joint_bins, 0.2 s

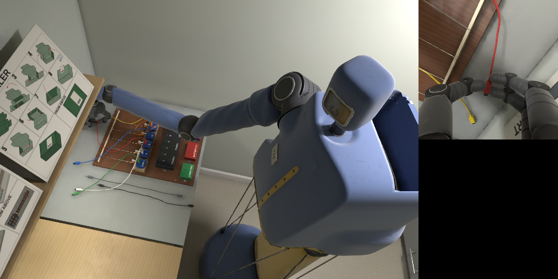R joints 33 15 22 58 -23 -91 -19, 885 -601 34, 4 -2 -100, 97 26 3, 5, tips 0 -15 158, 15 12 160, -15 14 160. Torso joints 933. Base. Camera 511 478 1557, -13 -54 -83, -99 5 12

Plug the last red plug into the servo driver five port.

104 124 125 172 135 141 142 0 128 128 128 128 128 128 128 128 128 128 128 128 128
